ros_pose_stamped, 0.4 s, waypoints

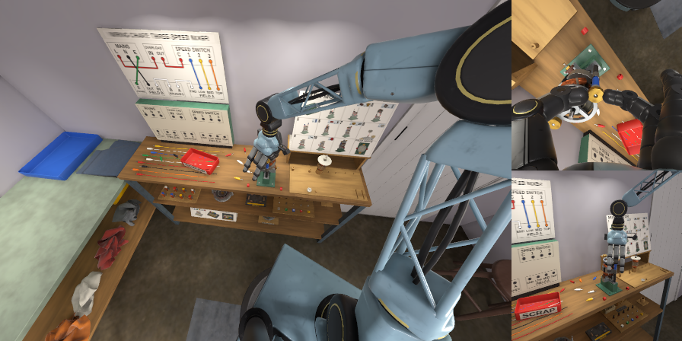R 462 458 188, -1 0 -100, -95 30 1, 19, tips 0 -24 158, 30 102 173, 0 18 160, -30 106 171. Camera 14 242 805, 50 31 -81, 53 -85 0
pose: {position: {x: 0.4624, y: 0.4580, z: 0.1877}, orientation: {x: 0.590, y: -0.807, z: -0.001, w: 0.003}}
gripper: {position: 0.0188}
thumb: {thumb_x: 0.0000, thumb_y: -0.0237, thumb_z: 0.1577}
index: {index_x: 0.0303, index_y: 0.1022, index_z: 0.1731}
middle: {middle_x: 0.0000, middle_y: 0.0183, middle_z: 0.1596}
ring: {ring_x: -0.0303, ring_y: 0.1064, ring_z: 0.1710}

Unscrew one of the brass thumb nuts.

pose: {position: {x: 0.4627, y: 0.4583, z: 0.1867}, orientation: {x: 0.625, y: -0.781, z: -0.001, w: 0.004}}
gripper: {position: 0.0165}
thumb: {thumb_x: 0.0000, thumb_y: -0.0224, thumb_z: 0.1577}
index: {index_x: 0.0303, index_y: 0.1114, index_z: 0.1672}
middle: {middle_x: 0.0000, middle_y: 0.0163, middle_z: 0.1587}
ring: {ring_x: -0.0303, ring_y: 0.1117, ring_z: 0.1671}
